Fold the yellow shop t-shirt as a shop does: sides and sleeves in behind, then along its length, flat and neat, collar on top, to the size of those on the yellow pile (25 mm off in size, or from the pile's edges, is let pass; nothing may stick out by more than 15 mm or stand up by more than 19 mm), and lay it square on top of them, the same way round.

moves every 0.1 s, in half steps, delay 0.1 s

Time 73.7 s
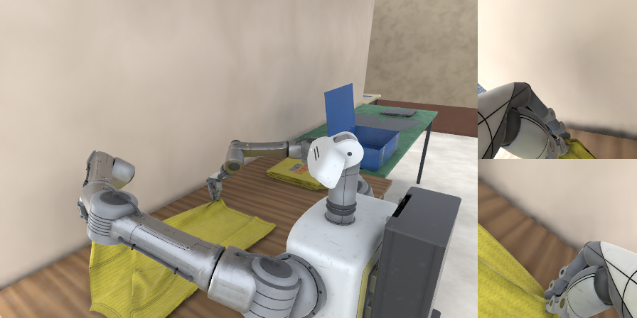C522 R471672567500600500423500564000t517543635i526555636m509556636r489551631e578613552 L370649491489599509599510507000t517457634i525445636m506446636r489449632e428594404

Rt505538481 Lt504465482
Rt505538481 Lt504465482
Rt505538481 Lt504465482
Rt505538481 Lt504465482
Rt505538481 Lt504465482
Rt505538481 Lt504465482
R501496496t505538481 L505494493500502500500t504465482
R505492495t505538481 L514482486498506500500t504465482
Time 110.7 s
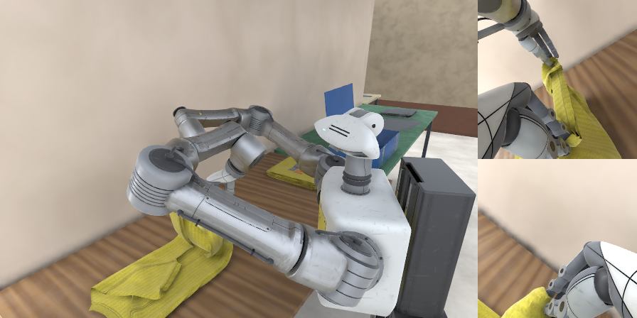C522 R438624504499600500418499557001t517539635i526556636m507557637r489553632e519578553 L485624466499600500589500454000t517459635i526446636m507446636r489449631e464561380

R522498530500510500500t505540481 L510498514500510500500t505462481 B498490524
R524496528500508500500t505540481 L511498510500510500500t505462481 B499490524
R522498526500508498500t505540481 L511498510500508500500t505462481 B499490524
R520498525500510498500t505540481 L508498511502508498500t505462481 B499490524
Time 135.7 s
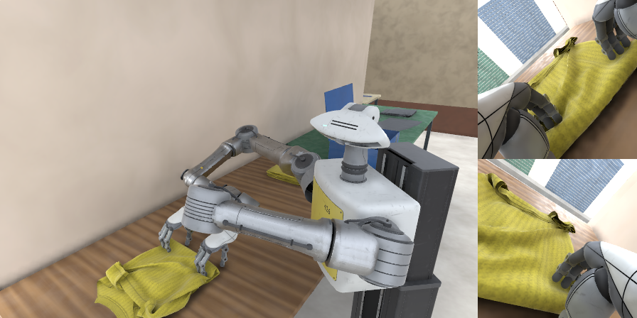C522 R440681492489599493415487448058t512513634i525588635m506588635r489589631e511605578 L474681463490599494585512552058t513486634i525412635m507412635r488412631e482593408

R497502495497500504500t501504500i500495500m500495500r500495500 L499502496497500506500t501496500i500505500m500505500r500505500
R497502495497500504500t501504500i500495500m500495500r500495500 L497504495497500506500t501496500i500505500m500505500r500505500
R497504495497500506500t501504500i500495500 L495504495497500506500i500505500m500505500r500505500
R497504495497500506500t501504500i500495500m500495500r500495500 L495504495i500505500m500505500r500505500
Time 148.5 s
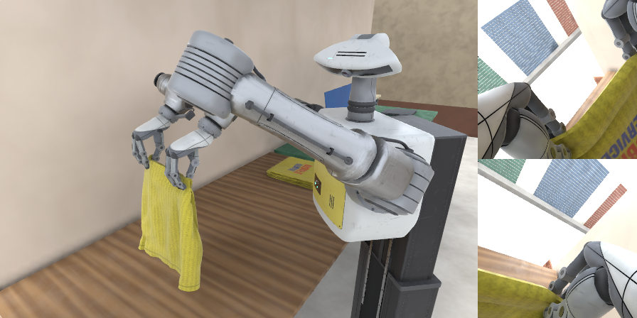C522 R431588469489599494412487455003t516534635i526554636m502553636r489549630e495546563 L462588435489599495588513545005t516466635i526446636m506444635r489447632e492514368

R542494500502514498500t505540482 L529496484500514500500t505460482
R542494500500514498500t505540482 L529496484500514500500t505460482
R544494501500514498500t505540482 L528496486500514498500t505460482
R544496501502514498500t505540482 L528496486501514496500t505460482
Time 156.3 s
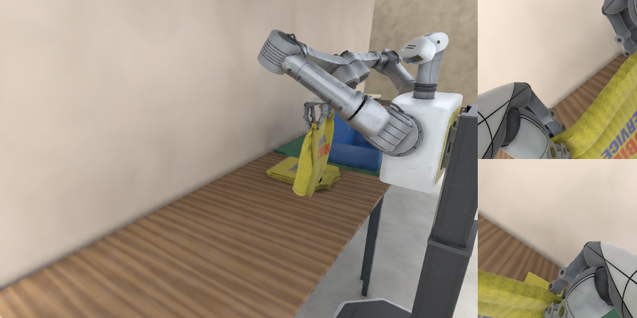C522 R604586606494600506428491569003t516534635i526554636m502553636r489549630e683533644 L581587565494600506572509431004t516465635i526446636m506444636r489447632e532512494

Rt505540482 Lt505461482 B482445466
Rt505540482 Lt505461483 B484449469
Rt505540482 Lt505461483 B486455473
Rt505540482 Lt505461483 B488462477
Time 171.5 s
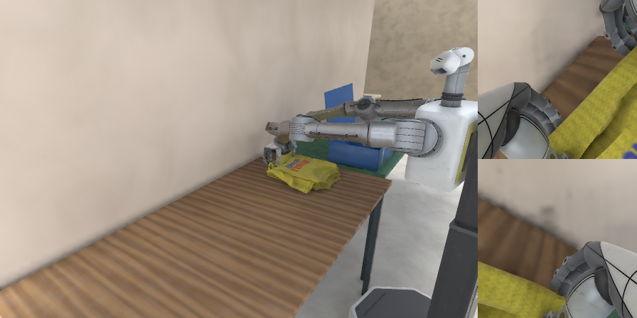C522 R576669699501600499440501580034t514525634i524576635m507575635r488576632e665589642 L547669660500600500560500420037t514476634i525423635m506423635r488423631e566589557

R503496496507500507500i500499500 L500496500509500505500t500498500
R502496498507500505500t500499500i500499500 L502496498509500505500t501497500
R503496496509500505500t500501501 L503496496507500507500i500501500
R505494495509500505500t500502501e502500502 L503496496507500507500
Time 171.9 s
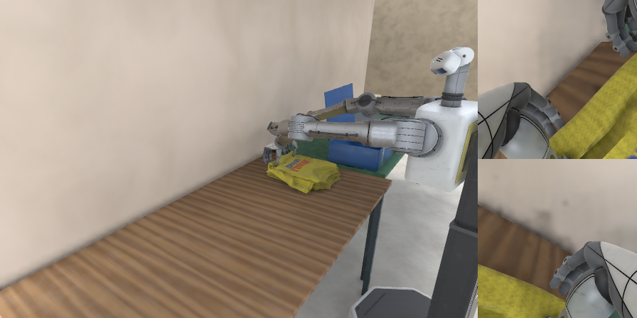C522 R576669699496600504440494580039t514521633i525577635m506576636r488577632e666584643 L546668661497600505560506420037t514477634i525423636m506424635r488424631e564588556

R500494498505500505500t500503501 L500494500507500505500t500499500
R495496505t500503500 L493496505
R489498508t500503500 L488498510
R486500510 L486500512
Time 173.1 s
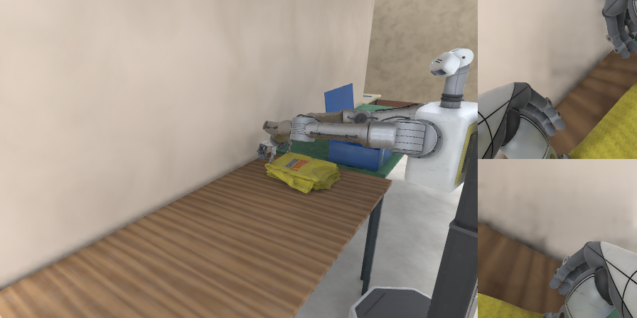C522 R568664706494599510440489579033t515526634i525576635m506576636r488577632e660603634 L539664667493599510559512420035t514475634i525424636m506424635r488424631e567590559

R512468490e507442519 L509472495
R510468485e506454515 L509476493
R510470487e508468511 L507474493
R512478490e505484507 L507478493
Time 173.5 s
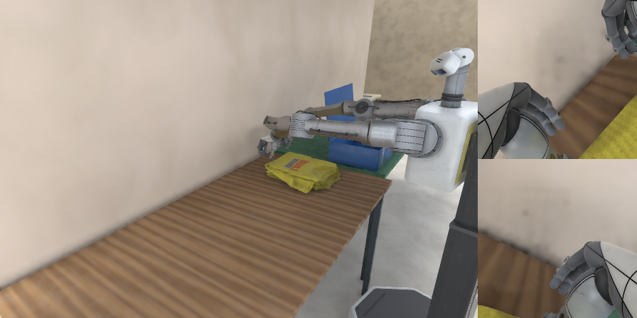C522 R568658705493599510441488580034t515526634i525576635m506576636r488577632e661589638 L539658667493599510559512420035t514475634i525424636m506424635r488424631e566585557

R509486491500500500500e504502501
Re501518496
hold
L502498498
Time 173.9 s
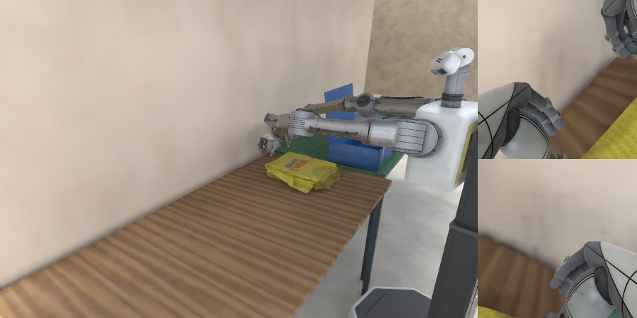C522 R569655704493599510441488580034t515526634i525576635m506576636r488577632e663585640 L540655666493599510559512420035t514475634i525424636m506424635r488424631e565583557

hold
hold
hold
L505496497
L508496499
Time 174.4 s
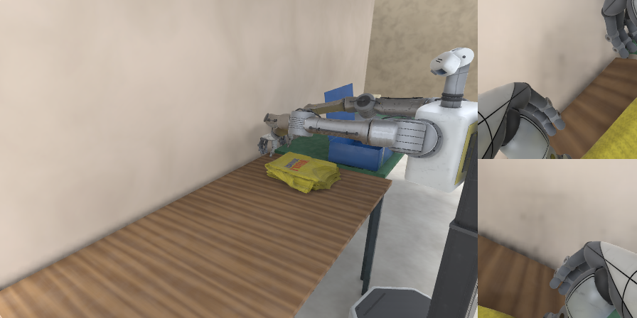C522 R569656705493599510441488580034t515526634i525576635m506576636r488577632e663585640 L540655666493599510559512420035t514475634i525424636m506424635r488424631e565583557

hold
hold
hold
R516488488500498500500 L508488487498500500500
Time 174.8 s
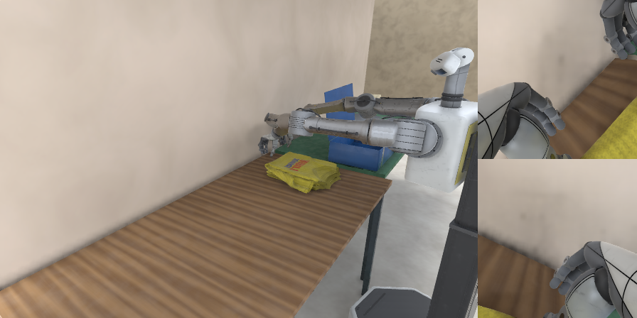C522 R569656705493599510441488580034t515526634i525576635m506576636r488577632e663585640 L541655667493599510559512420035t514475634i525424636m506424635r488424631e565583557

R527476482498498498500 L514476474496500497500
R540458474496498497500 L520460459494502497500
R550450465493496495500 L528450448495504495500
R556446462491496495500 L531446440493502495500
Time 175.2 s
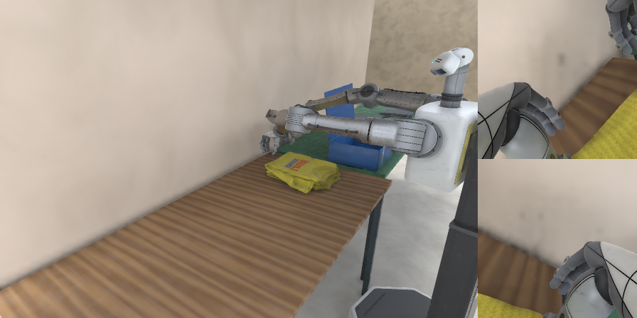C522 R575650701494600508440490579034t515526634i525576635m506576636r488577632e668573644 L543650661494600507559509420035t514475634i525424636m506424635r488424631e562578553

R561448461491496493500 L532448438491502493500
R562452461491496493500 L534454436491504493500
R564456461491496493500 L534460434491504493500
R566462461495494495500e558454517 L536464433493504495500e482464459
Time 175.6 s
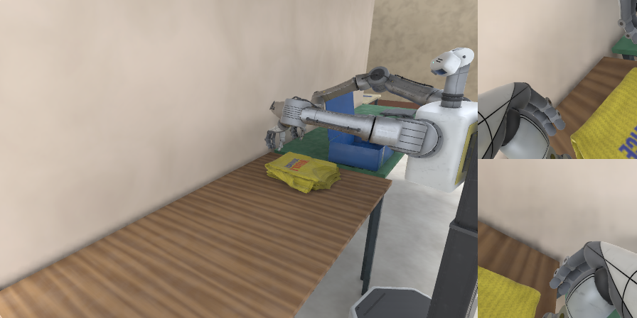C522 R586641694498600503437497578034t515526634i525576635m506576636r488577632e679554648 L549641649498600503558504418035t514475634i525424636m506424635r488424631e555569542

R566466461496492497500e566462520 L537468431496504497500
R569468460498490498500e564464516 L537470431498506500500
R568468462498490498500e563460509 L537472429498506500500
R568468462498490500500e565466510 L539472429
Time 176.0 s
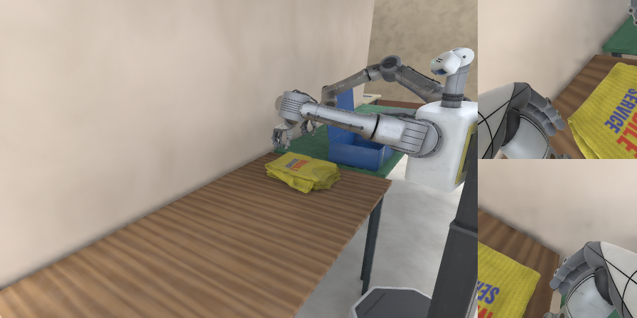C522 R600634686500600501433499574034t515526634i525576635m506576636r488577632e693541651 L556634634499600501555501416035t514475634i525424636m506424635r488424631e551560530

R570470462498490500500e573478513 L539474427498504498500
R572472462498490498500e575482511 L539476427498506498500
R574472463500492498500e572478505 L539476427498506500500
R574474463500492498500e571478500 L540476425498506500500
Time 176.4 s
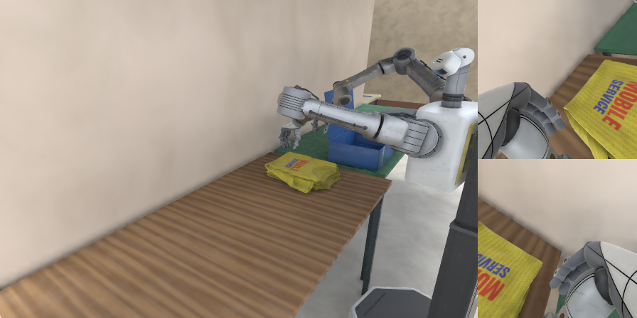C522 R617627677499600500427499569034t515526634i525576635m506576636r488577632e709533652 L565628617500600501552501414035t514475634i525424636m506424635r488424631e549554517

R574476463498490498500e573484501 L540478425498506500500
R576476463498490498500e584498507 L540480425498506500500
R578478465498492500500e588506505 L540482423
R580482467498492500500 L542484423498504498500
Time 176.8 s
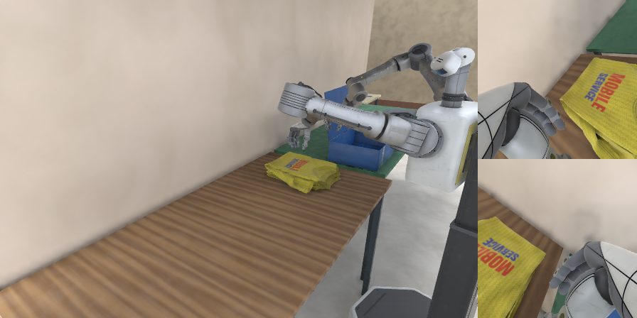C522 R633622669500600500423499564034t515526634i525576635m506576636r488577632e726528652 L573624601499600501548501412035t514475634i525424636m506424635r488424631e548550504

R580484465500490498500 L544486422498506498500
R582486464500490498500 L542488419498506500500
R582488464498490498500 L542490419498506500500
R580490467498492498500e591526489 L542492423
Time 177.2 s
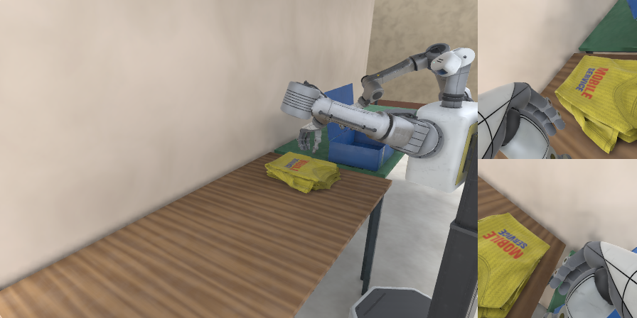C522 R650619662499600501419499558034t515526634i525576635m506576636r488577632e746529650 L582621584499600501545501411035t514475634i525424636m506424635r488424631e549547491

R575494471498492498500e587532489 L539494427498504498500
R560496477 L531496442498504500500
R541498484500496498500 L520498461498504500500
R519500493 L509500479
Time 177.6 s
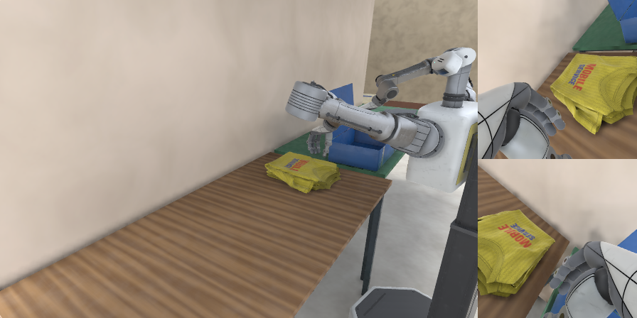C522 R663618656500600500416500554034t515526634i525576635m506576636r488577632e765534647 L589620572499600501543501410035t514475634i525424636m506424635r488424631e550546480

R507500497 L503500492
hold
hold
hold
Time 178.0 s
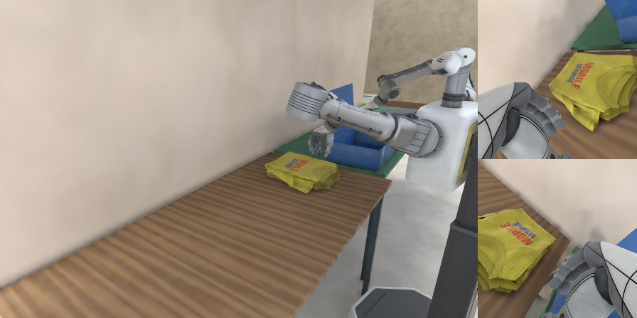C522 R666618656500600500416500553034t515526634i525576635m506576636r488577632e768535646 L590621569500600500542500409035t514475634i525424636m506424635r488424631e551546478

hold
hold
R502498498 L500500500
hold
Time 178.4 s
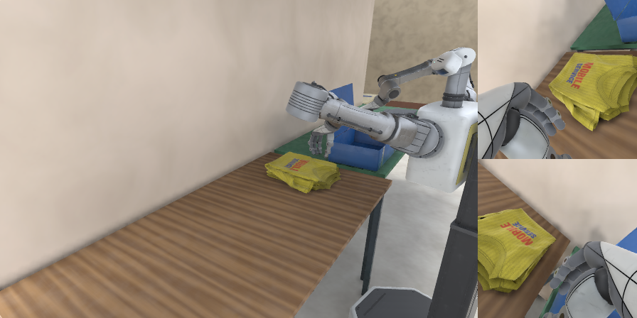C522 R666618655500600500416500553034t515526634i525576635m506576636r488577632e768535646 L590621569500600500542500409035t514475634i525424636m506424635r488424631e551546478

L500500498
hold
hold
Le503488505
Le509476505
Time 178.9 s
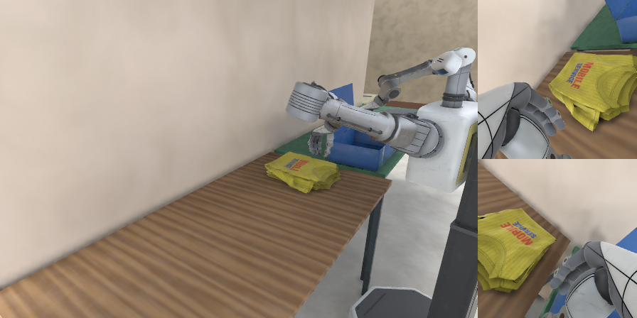C522 R666618655500600500416500554034t515526634i525576635m506576636r488577632e768535646 L590621569500600500542500409035t514475634i525424636m506424635r488424631e551546478

Le511470508
Le513468508
Ri500499500m500498500r500498500 Li500501500m500501500e513468508
R495502491500502502500t500503501i500496500m500496500r500496500 L496502497502504500500t500498500m500501500r500502500
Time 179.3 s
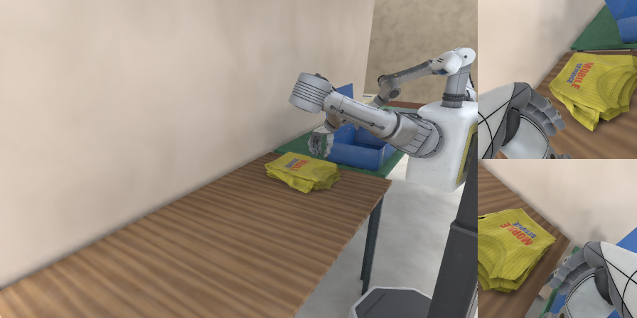C522 R666618655501600500416500554034t515526634i525576635m506576636r488577632e768535646 L590621569500600500542500409035t514475634i525424636m506424635r488424631e553540479

R487508482501504504500t500505499i500497499m500498499 L490508499504508501500t501490498i500506499m500503499
R475516466505508505500t500499500i500499500m500499500r500499500 L480518499508514501500t500498500i500501500m500502500
R464522454509512505500t500501500i500499500m500499500r500499500 L469526501512520502500t500494499i500504499m500502500
R457526447509514507500t501509498i500495499m500497499 L467532501516524502500t499504501i500498501m500500501e498526461
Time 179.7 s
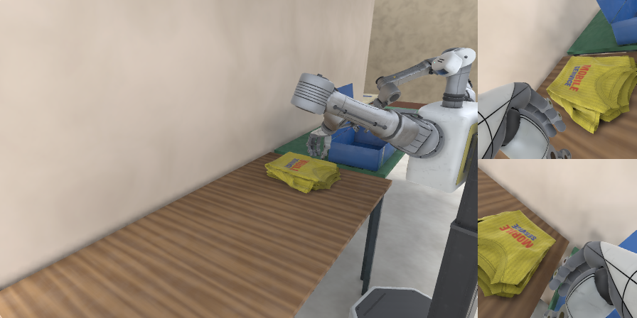C522 R663620652498600502417497556028t515529633i525573635m506574635r488573632e763534647 L588623570499600503536503407026t515469633i525428635m506426635r488426631e554540476

R453528447509514509500t500499500i500501500m500499500 L467534503516526504500
R453532448511514510500t500499500i500501500 L471536506516528504500i500498500
R453534448511514510500t500507498i499496499m500497499 L473538508516528504500t500501500
R453532450509516509500t500498501i500501501m501500500e366516516 L476538511516528502500
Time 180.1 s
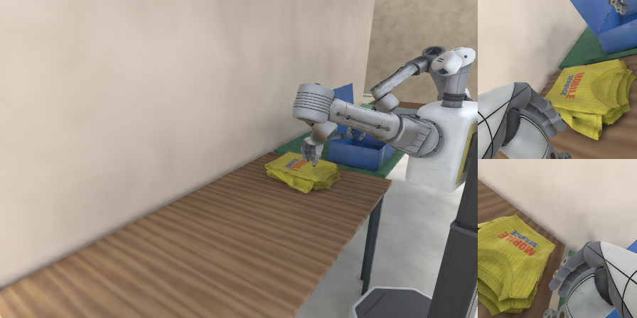C522 R652628640492599510425487565027t515529633i525572635m506572635r488572632e742532653 L580632572498599515515515402030t515472634i525427635m506426636r488426631e553546468

R453532452509516509500t499500500i500501500m500499500e361524508 L478536511516526500500
R454534453509514509500t499495502i501503501m500502501e360534501 L480538513516526498500e492502523
R454534453511514510500 L482540515516526498500e491486547
R454536455511516510500 L483540518516528498500
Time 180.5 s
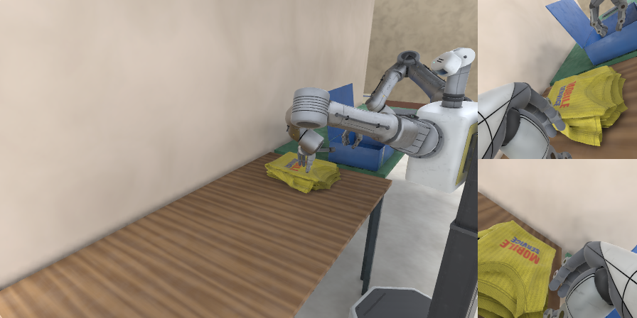C522 R641635630487598518434478572026t515530634i525572635m506571635r488572632e713537655 L575640575502596527495527404030t515472634i525426635m506426636r488426631e552549469

R454538457509516509500 L485540516516528498500
R454536457509514509500 L489538517514526498500
R454536457509514509500 L491538517512524498500
R454538459511514510500e396558454 L494530515510520498500
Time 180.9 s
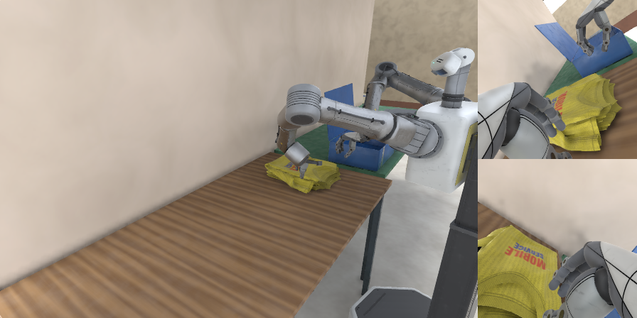C522 R630643621483595526444469577027t515529635i525573635m506572635r488572632e685548650 L571649579510593536476537410030t515472634i525426635m506426636r488426631e550549480

R456538459511514510500e396540438 L498522512508514499500
R453538461509512507500e400520422 L501510506
R451538462509512505500e408512413 L504502501502502500500
R450540466509512505500e417518409
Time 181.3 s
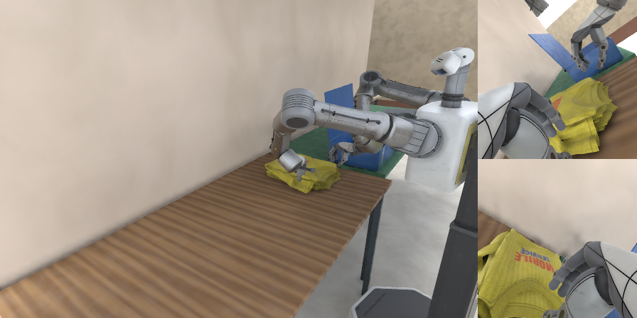C522 R619651613480592535454460579027t515529635i525573635m506572635r488572632e663557637 L571653582514591539469542415030t515472634i525426635m506426636r488426631e547553486

R450540470509512505500e434534425
R450540472509510505500e451550446
R453538475508510503500
R462530482508508503500
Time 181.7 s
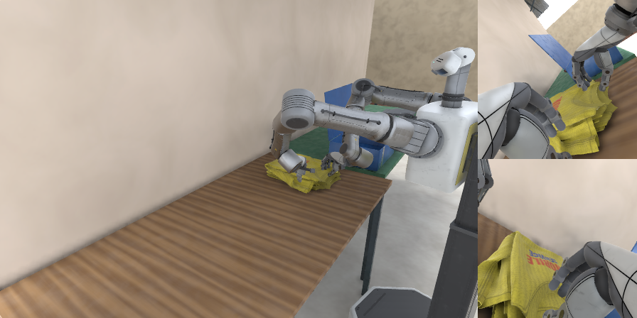C522 R609659608481589542462454580027t515529635i525573635m506572635r488572632e648565620 L571653581515591540469542415030t515472634i525426635m506426636r488426631e547553486

R474522486506504503500
R487510492502502502500
hold
R502498500
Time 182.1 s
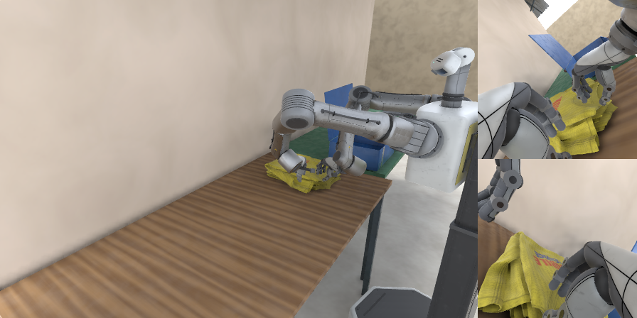C522 R602665605481587546466450580027t515529635i525573635m506572635r488572632e643572614 L571653581515591540469542415030t515472634i525426635m506426636r488426631e547553487

hold
R502498498
hold
hold
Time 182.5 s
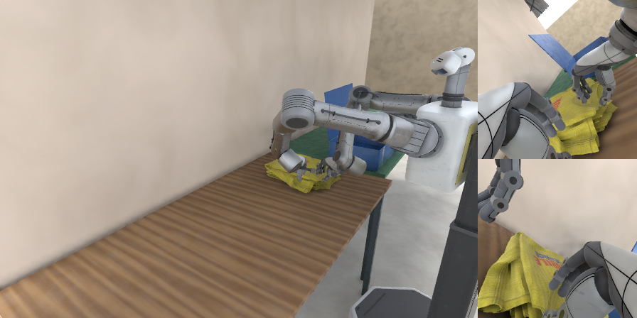C522 R602665605481587546466450580027t515529635i525573635m506572635r488572632e643572614 L571653581515591540469542415030t515472634i525426635m506426636r488426631e547553487

hold
hold
R499504504494500499500
R497510508490500497500 L502498500
R497512510486500496500
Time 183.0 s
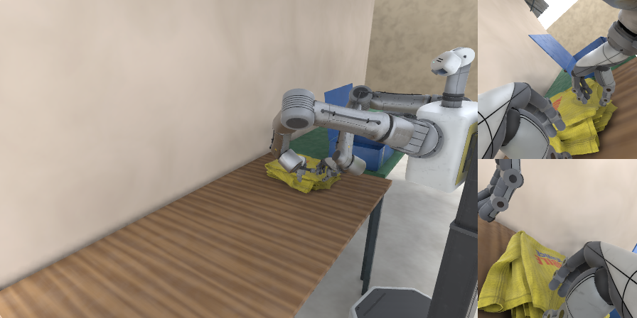C522 R601665605482588544466453581027t515529635i525573635m506572635r488572632e644572615 L571653581515591540469542415030t515472634i525426635m506426636r488426631e547553487

R497510510486500496500
R497510508487500494500 L504498501
R497512508489500494500
R497514508492500497500
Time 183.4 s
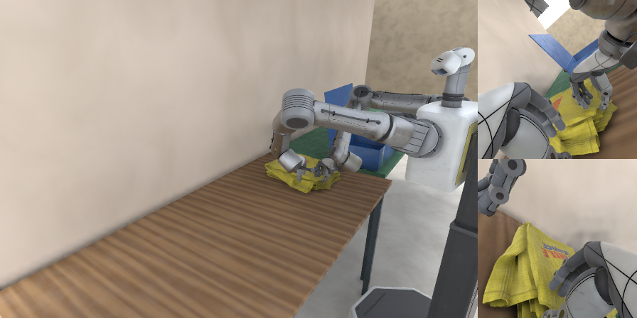C522 R600668606485592536464461585027t515529635i525573635m506572635r488572632e646572619 L571653582515591540469542415030t515472634i525426635m506426636r488426631e547553487

R499516506
R502512502
R502508500
hold
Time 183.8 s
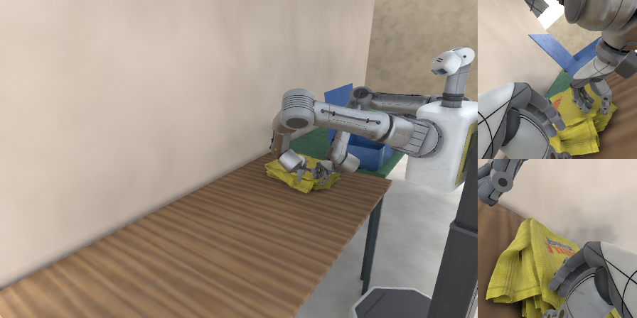C522 R600672608487593533464464586027t515529635i525573635m506572635r488572632e647574621 L571653582515591540469542415030t515472634i525426635m506426636r488426631e547553487

hold
hold
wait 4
R501500504506500503500t501504500i500497500m500497500r500497500
R501500506511500506500t501506500i500495500m500495500r500494500
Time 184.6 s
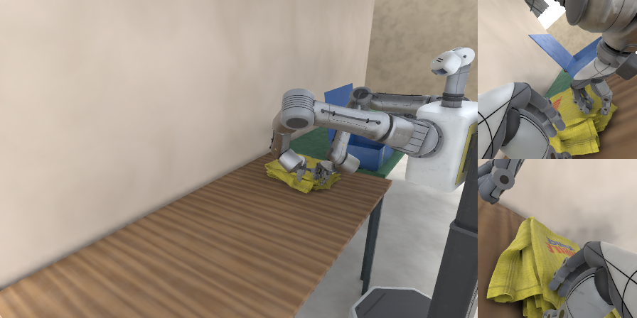C522 R599672608487593533464464586027t515529635i525573635m506572635r488572632e647574621 L571653582515591540469542415030t515472634i525426635m506426636r488426631e547553487

R501498504513500506500t501506500i500495500m500495500
R501500506513500506500t501507500i500495500m500495500r500494500
R499500506515500506500t501507500i500495500m500495500r500494500
R499500506515500506500t501507500i500495500m500495500r500494500
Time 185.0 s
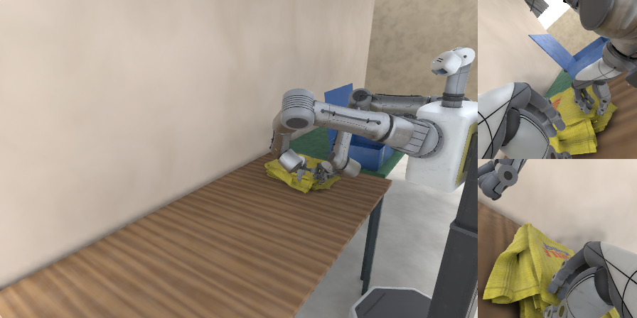C522 R599672609482589542465454582015t516535635i525566636m506566635r488565632e645576618 L571653582515591540469542415030t515472634i525426635m506426636r488426631e547553487

R501498506511500506500t501507499i500494500m500495500r500494500
R501496506508500503500t501508499i500494500m500495500r500494500
R499496506t501507499i500494500m500495500r500494500
R499496506t501506500i499494500m500494500r500494500
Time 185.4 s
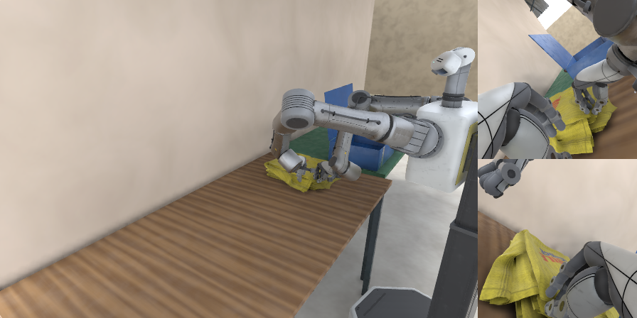C522 R598671611480585548467448578002t517541635i525559636m506559636r488557632e643577614 L571653582515591540469542415030t515472634i525426635m506426636r488426631e547553487

R501498506t501505500i499494499m500494500r500495499
Rt501505500i500494499m500494500
Rt501509497i499494498m500497498
Rt503523490i497486494m499494496
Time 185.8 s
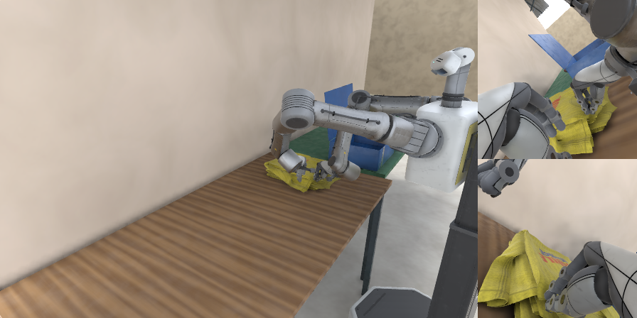C522 R598671612480585549467447578000t517545636i526555636m507553636r488552631e643577615 L571653582515591540469542415030t515472634i525426635m506426636r488426631e547553487

R502498498t505535483i494480491m499490494
Rt505538481i493479490m499490495
Rt505537481
Rt504535482
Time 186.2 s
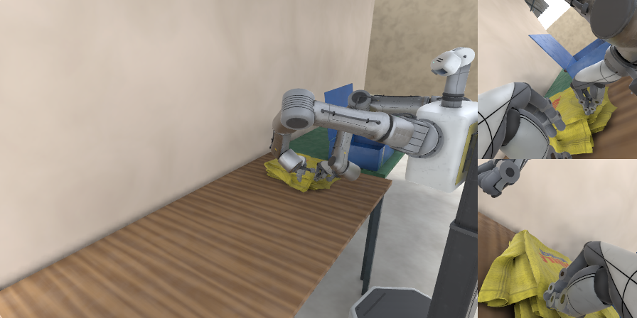C522 R598671611480585549467447578000t518549634i527554635m505548633r488552631e643577615 L571653582515591540469542415030t515472634i525426635m506426636r488426631e547553487

Rt504534482
Rt504533482
Rt504533482
Rt504533482
Rt504533482
Rt504533482
Rt504533482
Rt504533482
Rt504533482
Rt504532482
R502494500496498499500t503527486i493482492m501501500r500502501
R502490500490496497500t500506495i497495497m501513503r500509501
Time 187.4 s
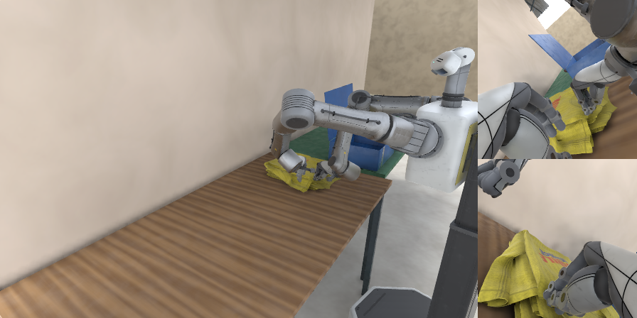C522 R598671611480585548467448578000t519551634i527555636m505545631r488552631e643577615 L571653582515591540469542415030t515472634i525426635m506426636r488426631e547553487

R504488501487496494500t497482501i498512500m500520504r500519501
R504488501485496494500t497481501i497517500m501524505r500517501
R504488499483496493500t496479502m500516503r500509499
R506490499483494491500i499509500m501510500r500506499
